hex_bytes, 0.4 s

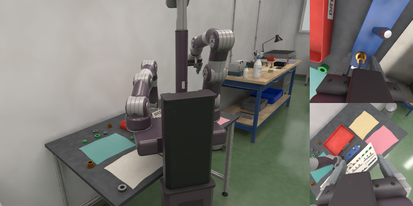R 212 294 1360, -11 84 53, 98 1 20, 94. L -29 726 1364, -1 100 1, 87 1 -49, 55. Base. Camera 761, -1 34 94, 100 4 0

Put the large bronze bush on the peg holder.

8008008008008008000008027F25E280080080069C800800800
